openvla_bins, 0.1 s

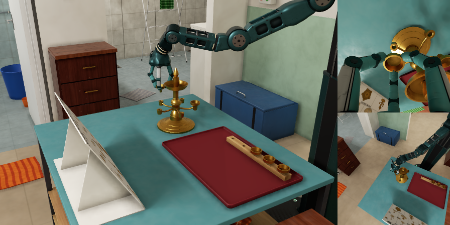R -37 -121 1532, 1 94 35, 81 20 -55, 34, tips 0 -25 152, 22 13 152, -22 13 152. Base. Camera 677, -1 -92 -40

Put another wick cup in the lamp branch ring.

128 135 131 128 128 128 33 128 128 128 128 128 128 128 128 128 128 128 128
